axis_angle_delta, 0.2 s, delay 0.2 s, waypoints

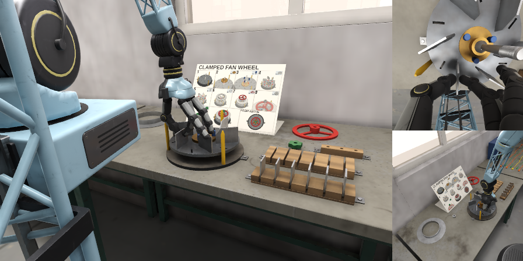R 504 -65 105, -2 -6 -100, -17 -98 7, 4, tips 0 -15 175, 30 95 176, 0 13 178, -30 107 171. Base. Camera -235 -378 400, 88 31 -35, 31 -95 -6

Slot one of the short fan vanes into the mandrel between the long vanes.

position: 0.0 0.0 0.4; rotation: 0.40 0.42 0.81 0.3; gripper: 1.1; thumb: 0.0 -0.3 0.0; index: 0.0 2.0 -1.1; middle: 0.0 0.3 0.0; ring: 0.0 1.1 -0.8
base: 0.0 0.0 0.0
